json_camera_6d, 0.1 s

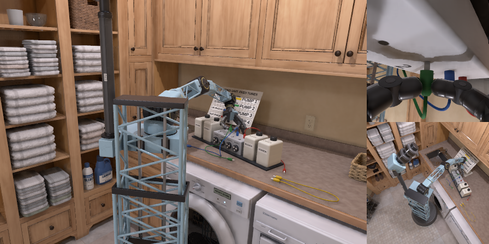R 342 52 1948, -5 82 -57, 100 3 -4, 10, tips 0 -19 158, 30 94 176, 0 14 161, -30 95 176. Base. Camera 1669, 2 -96 -27
{"arm": {"position": [0.342, 0.052, 1.948], "rotation": [0.019, 0.575, 0.818, 0.999, 0.030, -0.045], "gripper": 0.010, "thumb": [0.000, -0.019, 0.158], "index": [0.030, 0.094, 0.176], "middle": [0.000, 0.014, 0.161], "ring": [-0.030, 0.095, 0.176]}, "base": [0.000, 0.000, 0.000]}

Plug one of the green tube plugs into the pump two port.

{"arm": {"position": [0.342, 0.054, 1.951], "rotation": [0.017, 0.574, 0.819, 0.999, 0.031, -0.043], "gripper": 0.000, "thumb": [0.000, -0.003, 0.148], "index": [0.030, 0.093, 0.176], "middle": [0.000, -0.011, 0.144], "ring": [-0.030, 0.094, 0.176]}, "base": [0.000, 0.000, 0.000]}
